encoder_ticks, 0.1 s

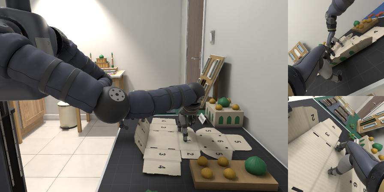R joints 58 5 -56 50 77 -67 -56, 614 33 18, 0 0 -100, 9 100 0, 78, tips 15 1 125, 23 94 126, 6 94 125, -10 41 64, -21 39 58. L joints 41 35 -92 131 -24 -88 85, 417 46 58, 45 -7 -89, -88 14 -45, 40, tips 15 -9 115, 15 -84 117, 6 -44 75, -10 -40 66, -21 -39 60. Torso joints 673. Base. Camera 414 -756 378, 5 97 -24, 100 -6 -2
2712,2106,1409,2613,2928,1287,1407,78,15,1,125,23,94,126,6,94,125,-10,41,64,-21,39,58,2513,2449,1006,3542,1779,1045,3011,40,15,-9,115,15,-84,117,6,-44,75,-10,-40,66,-21,-39,60,673,0,0,2048

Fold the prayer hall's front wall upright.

2716,2111,1409,2627,2926,1279,1420,76,15,3,125,24,94,125,6,93,125,-10,40,65,-21,39,58,2513,2448,1006,3542,1779,1044,3011,40,15,-9,115,15,-84,117,6,-44,75,-10,-40,66,-21,-38,61,673,0,0,2048
